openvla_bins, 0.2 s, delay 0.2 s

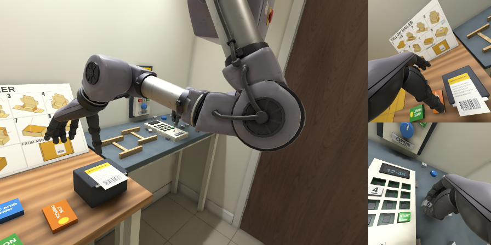R -53 -2 1205, -13 94 33, -38 -35 86, 14, tips 15 32 124, 22 61 125, 5 61 125, -11 40 62, -27 38 56. L -269 55 517, -13 94 32, 89 26 -38, 96, tips 15 12 123, 26 -105 124, 5 -106 125, -16 -106 122, -40 -102 103. Base. Camera 443, 13 -94 -32

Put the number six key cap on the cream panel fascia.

110 130 119 132 88 114 1 128 128 128 128 128 128 128 128 128 128 129 127 128 129 127 128 128 128 128 128 128 255 128 128 128 128 128 128 128 128 128 128 128 128 128 128 128 128 128 128
